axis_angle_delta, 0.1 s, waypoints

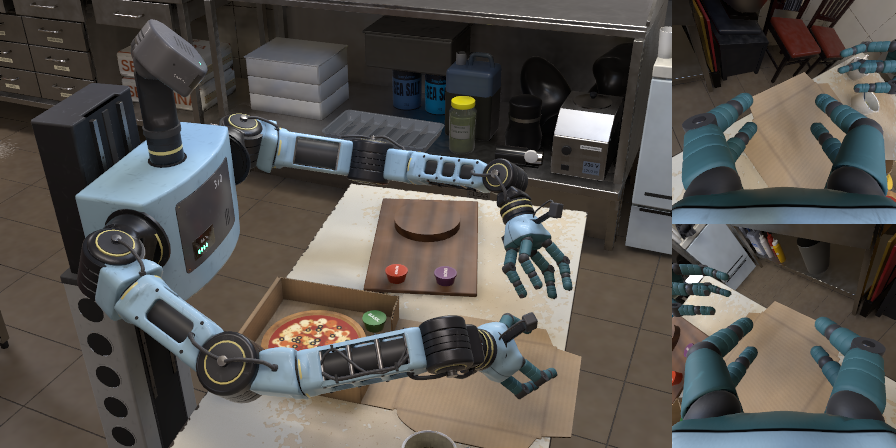R 708 -95 126, 45 70 -56, 59 -70 -40, 64, tips 19 -40 131, 19 40 131, -19 40 131, -19 -40 131. L 709 101 126, 45 -69 -56, -58 -70 40, 64, tips 19 40 131, 19 -40 131, -19 -40 131, -19 40 131. Base. Camera 783 -1094 961, -31 80 -51, 94 33 -5

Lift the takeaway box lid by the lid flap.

right position: 0.6 -0.4 -0.5; rotation: -0.65 0.00 0.76 0.3; thumb: 0.0 0.0 0.0; index: 0.0 -0.1 0.0; middle: 0.0 0.0 0.0; ring: 0.0 0.0 0.0
left position: 0.6 -0.4 -0.4; rotation: -0.04 0.85 0.53 0.7; gripper: 6.4; thumb: 0.0 0.0 0.0; index: 0.0 0.0 0.0; middle: 0.0 0.0 0.0; ring: 0.0 0.0 0.0
base: 5.5 -2.6 0.3
